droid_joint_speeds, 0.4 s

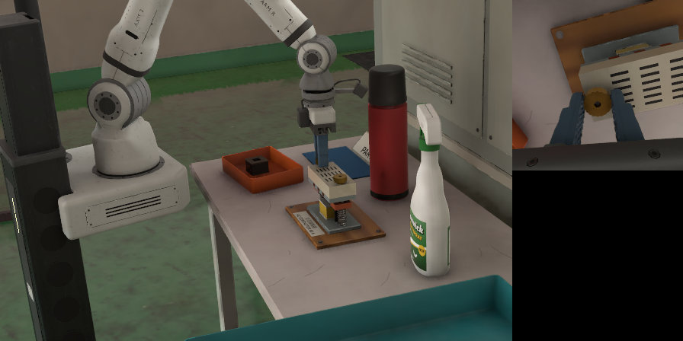R joints 45 22 117 0 41 157, 383 -322 926, -1 0 -100, -36 -93 0, 26. Torso joints 481. Camera -471 -1783 1553, 40 84 -36, 89 -46 -8

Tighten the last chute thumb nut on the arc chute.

[0.01, 0.00, -0.01, 0.02, 0.01, -1.58, 0.63, 0.000]
